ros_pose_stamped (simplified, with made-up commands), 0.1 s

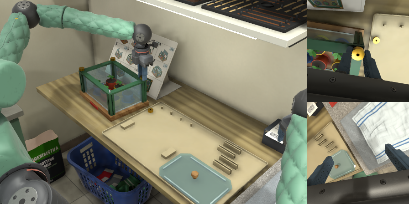R 679 -558 308, 31 14 -94, -27 -94 -23, 110. L 794 255 162, 0 0 -100, -10 -99 0, 24. Base. Camera -43 -835 920, 53 64 -55, 77 -64 0
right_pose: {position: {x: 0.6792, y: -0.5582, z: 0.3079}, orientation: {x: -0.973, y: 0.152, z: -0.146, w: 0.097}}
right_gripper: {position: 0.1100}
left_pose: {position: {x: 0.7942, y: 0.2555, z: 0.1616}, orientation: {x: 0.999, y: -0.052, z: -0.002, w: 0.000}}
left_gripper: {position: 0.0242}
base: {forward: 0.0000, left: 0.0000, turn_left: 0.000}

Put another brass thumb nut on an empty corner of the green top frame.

right_pose: {position: {x: 0.6792, y: -0.5583, z: 0.3079}, orientation: {x: -0.973, y: 0.152, z: -0.146, w: 0.097}}
left_pose: {position: {x: 0.7945, y: 0.2552, z: 0.1613}, orientation: {x: 0.956, y: -0.292, z: 0.000, w: 0.002}}
left_gripper: {position: 0.0000}
